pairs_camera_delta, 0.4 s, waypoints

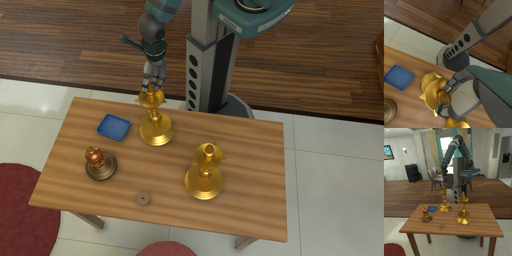R -142 -136 924, -32 84 43, 39 -30 87, 36, tips 16 21 124, 22 72 126, 3 72 126. Base. Camera 1033, 2 -49 -87

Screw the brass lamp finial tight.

position x=-3 y=+1 z=-1 rotation rx=+1.0 ry=-23.6 rz=-41.5 grip=+9 thumb thumb_x=-1 thumb_y=-4 thumb_z=+0 index index_x=+0 index_y=+5 index_z=+0 middle middle_x=+0 middle_y=+4 middle_z=+0 | base forward=+0 left=+0 turn_left=+0.0
